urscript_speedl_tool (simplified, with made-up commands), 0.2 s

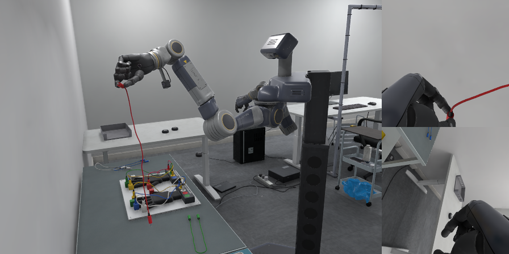R 323 378 1833, 3 77 64, -100 0 5, 11, tips 15 28 124, 15 65 125, 6 44 74, -10 40 66, -21 39 60. L -200 73 804, -12 34 -93, 99 0 -13, 1, tips 15 -35 124, 16 -58 125, 7 -44 64, -10 -43 57, -22 -41 52. Base. Camera 1451, -1 25 97, 100 4 0

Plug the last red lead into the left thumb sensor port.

right: speedl(in_tool([0.000, 0.000, 0.000, 0.00, 0.00, 0.00]), a=5)
right: rq_move(224)
right: set_thumb([0.000, 0.000, 0.000])
right: set_index([0.000, 0.000, 0.000])
right: set_middle([0.000, 0.000, 0.000])
right: set_ring([0.000, 0.000, 0.000])
right: set_little([0.000, 0.000, 0.000])
left: speedl(in_tool([0.102, -0.205, -0.069, -0.21, 0.26, -0.11]), a=5)
left: rq_move(255)
left: set_thumb([0.000, 0.000, 0.000])
left: set_index([0.000, 0.000, 0.000])
left: set_middle([0.000, 0.000, 0.000])
left: set_ring([0.000, 0.000, 0.000])
left: set_little([0.000, 0.000, 0.000])
set_base([0.000, 0.000, 0.00])
